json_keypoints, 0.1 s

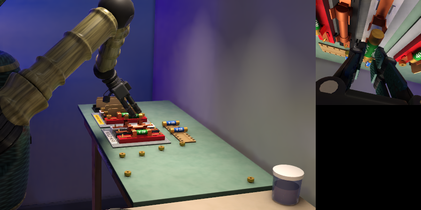R 696 305 97, 57 -8 -82, 12 99 -1, 20. Base. Camera -19 -1398 621, 42 87 -26, 90 -43 3
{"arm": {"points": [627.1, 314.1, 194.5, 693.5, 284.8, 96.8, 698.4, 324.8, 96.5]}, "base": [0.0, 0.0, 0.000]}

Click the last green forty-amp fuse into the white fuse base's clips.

{"arm": {"points": [627.0, 313.9, 192.1, 694.9, 294.9, 94.5, 697.3, 314.7, 94.3]}, "base": [0.1, 0.0, 0.000]}
